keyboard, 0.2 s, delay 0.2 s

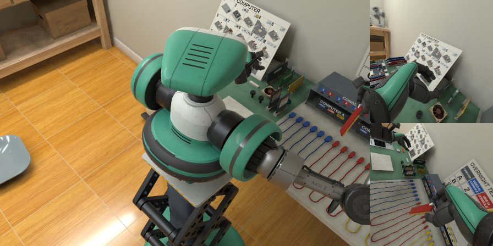R 552 767 758, 0 100 -2, 12 2 99, 16, tips 14 26 124, 15 68 125, 7 45 63, -10 43 56, -22 42 51. L 322 925 1192, 73 57 37, 33 17 -93, 28, tips 14 -25 125, 24 -68 125, 7 -68 125, -10 -40 66, -21 -40 59. Base. Camera 1964, -1 74 67, 100 1 0

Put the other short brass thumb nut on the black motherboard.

R> x15 L> d3 f12 w5 k1 q6 l5 x1
